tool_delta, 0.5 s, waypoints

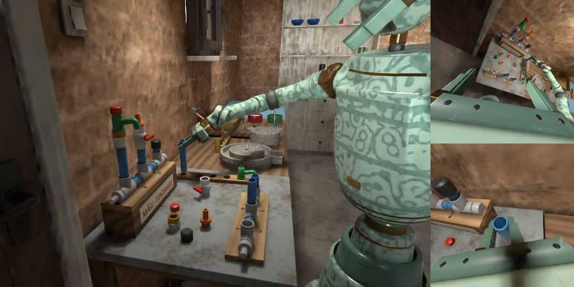R -145 353 1050, -80 58 -11, -14 -1 99, 25. L 200 -43 445, -57 73 37, 12 -36 92, 110. Base. Camera 1242, 0 31 95, 100 1 0

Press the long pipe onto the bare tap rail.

R529335413521499485475 L500500500 B500500500
